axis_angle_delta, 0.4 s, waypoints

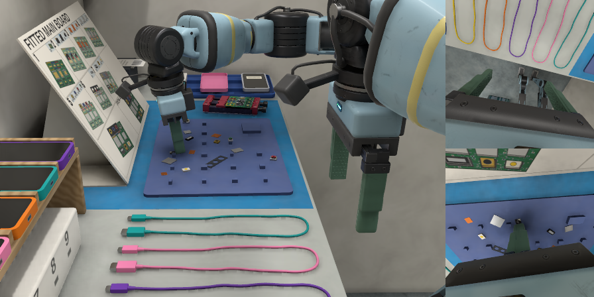R 626 -188 19, -14 -3 -99, 16 -99 1, 0. L 404 226 142, 0 0 -100, 0 -100 0, 110. Base. Camera 572 722 426, -3 -91 -41, -100 4 0

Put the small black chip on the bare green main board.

right position: 1.1 0.1 -0.1; rotation: 0.49 -0.50 0.72 0.6
left position: 0.0 0.0 0.0
base: 0.0 0.0 0.0
